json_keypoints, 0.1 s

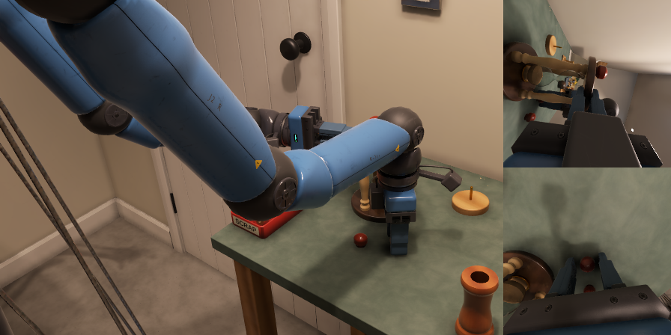R 560 -148 16, 0 0 -100, -67 -75 0, 42. L 609 4 146, 45 -89 0, 0 0 100, 13. Base. Camera -96 -718 718, 46 72 -52, 79 -60 -12
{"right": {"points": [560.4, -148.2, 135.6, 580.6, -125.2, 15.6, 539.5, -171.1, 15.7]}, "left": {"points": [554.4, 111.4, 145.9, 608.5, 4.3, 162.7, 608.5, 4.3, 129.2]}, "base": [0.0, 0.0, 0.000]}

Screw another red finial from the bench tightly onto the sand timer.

{"right": {"points": [559.5, -148.6, 135.3, 567.4, -140.1, 15.3, 552.9, -156.2, 15.2]}, "left": {"points": [554.4, 111.5, 145.9, 608.6, 4.4, 156.3, 608.6, 4.3, 135.8]}, "base": [0.1, 0.1, 0.000]}
